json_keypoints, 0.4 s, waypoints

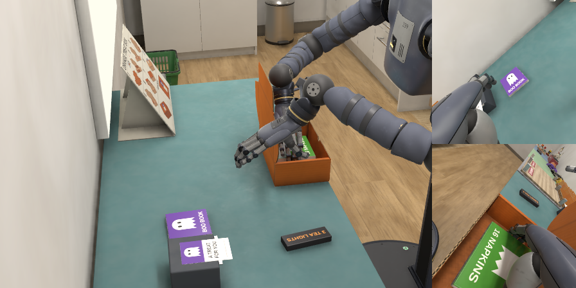R 416 0 49, 0 0 -100, -4 100 0, 96, tips 16 -20 119, 21 115 119, 4 114 121, -12 113 118, -28 106 101. L 529 291 187, 0 0 -100, -100 2 0, 96, tips 15 37 106, 21 -129 107, 4 -130 108, -13 -131 104, -30 -123 86. Base. Camera 738 1507 952, -5 -87 -50, -100 8 -4
{"right": {"points": [416.1, 0.5, 168.6, 418.5, -57.5, 48.7, 413.7, 58.4, 48.6], "thumb": [15.6, -20.3, 118.6], "index": [21.2, 114.7, 119.4], "middle": [4.1, 113.6, 121.4], "ring": [-12.2, 113.5, 117.8], "little": [-28.4, 105.9, 101.2]}, "left": {"points": [528.8, 290.9, 307.2, 470.7, 292.4, 187.3, 586.7, 290.1, 187.2], "thumb": [15.4, 36.7, 106.0], "index": [20.9, -129.5, 106.8], "middle": [4.1, -130.5, 108.4], "ring": [-12.6, -130.8, 104.3], "little": [-30.0, -123.1, 85.7]}, "base": [0.0, 0.0, 0.000]}

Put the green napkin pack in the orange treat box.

{"right": {"points": [414.9, 0.4, 133.8, 417.7, -57.5, 13.8, 413.0, 58.4, 13.8], "thumb": [15.1, -16.8, 120.1], "index": [21.2, 110.2, 121.4], "middle": [4.1, 111.6, 121.9], "ring": [-12.1, 111.8, 118.3], "little": [-28.4, 106.1, 101.2]}, "left": {"points": [528.6, 290.7, 307.4, 470.5, 292.3, 187.5, 586.5, 290.0, 187.4], "thumb": [15.3, 36.9, 105.9], "index": [21.0, -130.1, 107.4], "middle": [4.1, -130.6, 108.3], "ring": [-12.5, -130.8, 104.5], "little": [-30.4, -124.5, 83.8]}}
